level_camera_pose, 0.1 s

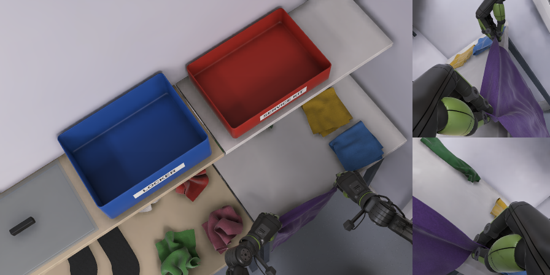R 258 1891 568, -20 93 31, -50 -37 79, 0, tips 14 43 124, 22 52 126, 4 47 124, -13 47 122, -28 49 110. L 49 1892 432, 25 92 29, -59 38 -71, 0, tips 12 -42 124, 22 -48 125, 2 -49 126, -12 -47 122, -28 -49 109. Base. Camera 1932, -9 92 37, 100 10 0
R565973392480593531450463579000t500500500i500500500m500500500r500500500l500500500 L512973358525592529441538429000t500500500i500500500m500500500r500500500l500500500 B500500500

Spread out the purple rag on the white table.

R562974397482594529450466579000t505528486i498481492m501495497l500501500 L509974363524593529442538428000t506471486i498515493m503511495
